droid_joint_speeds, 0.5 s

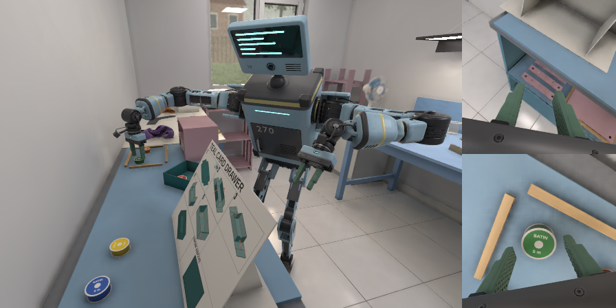R joints 137 74 -120 76 -81 78 2, 485 -597 53, -1 1 -100, -5 -100 -1, 68. L joints 125 73 -98 140 49 -61 63, 486 248 145, 68 -20 -70, -28 -96 0, 40. Torso joints 371. Base. Camera 1154 383 509, -79 -48 -38, -53 85 1

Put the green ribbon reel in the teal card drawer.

[-0.12, -0.02, -0.01, -0.03, 0.02, -0.12, -0.01, 0.38, 0.00, 0.00, 0.00, 0.00, 0.00, 0.00, 0.00, 0.63, 0.000, 0.000, 0.000, 0.000]
